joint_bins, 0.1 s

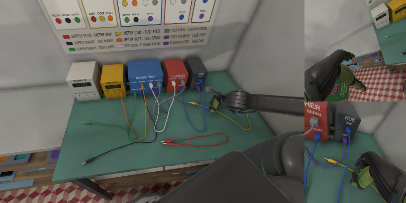R joints 99 104 -133 118 -155 48 -75, 332 -510 12, 17 13 -98, 60 -80 0, 9, tips 18 30 106, 18 65 108, 6 43 74, -10 40 66, -22 40 60. L joints 110 96 -86 142 81 -81 46, 331 326 259, 0 0 -100, -100 0 0, 96, tips 15 12 123, 21 -106 124, 4 -106 125, -13 -107 122, -28 -104 102. Torso joints 461. Base. Head -29 49. Camera 87 -38 576, 57 -32 -76, -49 -87 0

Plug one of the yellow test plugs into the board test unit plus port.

123 125 129 127 124 127 136 25 128 128 128 128 128 128 128 128 128 128 128 128 128 128 128 128 128 128 128 128 128 128 255 128 128 128 128 128 128 128 128 128 128 128 128 128 128 128 128 128 128 128 128 128
